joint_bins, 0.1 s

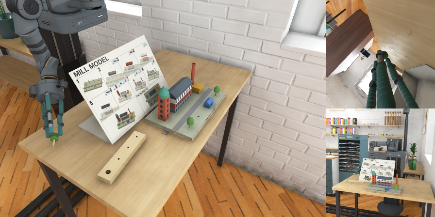R joints -8 102 85 106 -25 -81 104, 395 -427 62, 66 -58 -48, -36 31 -88, 32. Torso joints 891. Base. Camera 1069 -730 650, -43 66 -61, 84 54 0

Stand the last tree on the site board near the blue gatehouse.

125 130 119 137 128 128 129 47 128 128 128 128
